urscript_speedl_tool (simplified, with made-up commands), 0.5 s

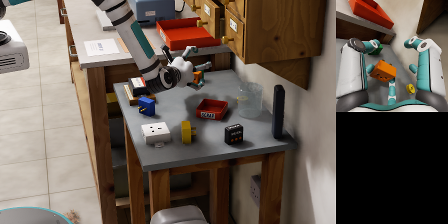R 69 760 1851, 48 17 86, 80 31 -51, 96, tips 0 -56 147, 53 -17 147, 33 45 147, -33 46 146, -53 -18 146. Base. Camera 872, -1 45 89, 100 3 0

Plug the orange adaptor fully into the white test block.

speedl(in_tool([-0.006, -0.001, -0.059, 0.06, -0.24, -0.42]), a=5)
rq_move(101)
set_thumb([0.000, 0.000, 0.000])
set_index([0.000, 0.000, 0.000])
set_middle([0.000, 0.000, 0.000])
set_ring([0.000, 0.000, 0.000])
set_little([0.000, 0.000, 0.000])
set_base([0.000, 0.000, 0.000])
